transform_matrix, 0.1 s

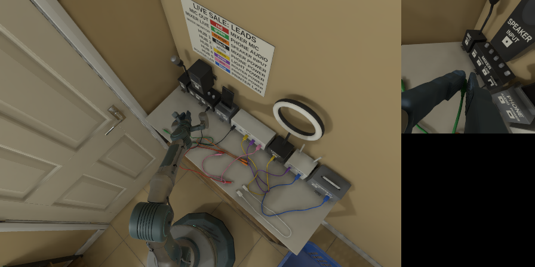R 652 258 987, 69 39 -62, 57 -81 13, 7. Base. Camera 273 -177 2046, 27 28 -92, 45 -88 -14
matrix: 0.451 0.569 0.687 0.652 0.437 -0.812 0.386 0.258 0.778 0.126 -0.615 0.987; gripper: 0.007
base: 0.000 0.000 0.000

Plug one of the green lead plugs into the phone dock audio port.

matrix: 0.510 0.367 0.778 0.665 0.329 -0.919 0.218 0.231 0.795 0.144 -0.589 0.974; gripper: 0.000
